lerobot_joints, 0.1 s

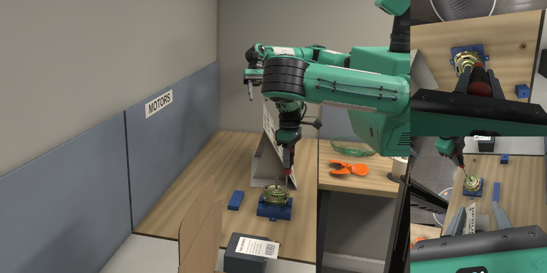R joints 84 86 -78 121 -52 72 -59, 434 -315 1213, 0 67 -74, 100 0 0, 50. L joints 101 8 -111 120 -87 70 76, 362 -34 1050, -4 5 -100, 54 84 2, 29. Torso joints 770. Base. Camera 660 1187 1563, -1 -95 -32, -100 1 0
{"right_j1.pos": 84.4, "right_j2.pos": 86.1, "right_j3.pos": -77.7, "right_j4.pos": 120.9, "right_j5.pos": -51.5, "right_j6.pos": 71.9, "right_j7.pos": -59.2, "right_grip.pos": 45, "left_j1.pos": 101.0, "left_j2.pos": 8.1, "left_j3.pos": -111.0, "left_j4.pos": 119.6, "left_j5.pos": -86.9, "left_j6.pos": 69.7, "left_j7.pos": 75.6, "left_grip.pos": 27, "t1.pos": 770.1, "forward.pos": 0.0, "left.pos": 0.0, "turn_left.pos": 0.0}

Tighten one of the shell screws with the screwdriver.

{"right_j1.pos": 84.4, "right_j2.pos": 86.0, "right_j3.pos": -77.7, "right_j4.pos": 120.8, "right_j5.pos": -51.5, "right_j6.pos": 72.0, "right_j7.pos": -59.2, "right_grip.pos": 45, "left_j1.pos": 100.8, "left_j2.pos": 7.5, "left_j3.pos": -111.2, "left_j4.pos": 119.9, "left_j5.pos": -88.6, "left_j6.pos": 70.8, "left_j7.pos": 47.1, "left_grip.pos": 0, "t1.pos": 769.9, "forward.pos": 0.1, "left.pos": 0.0, "turn_left.pos": 0.0}
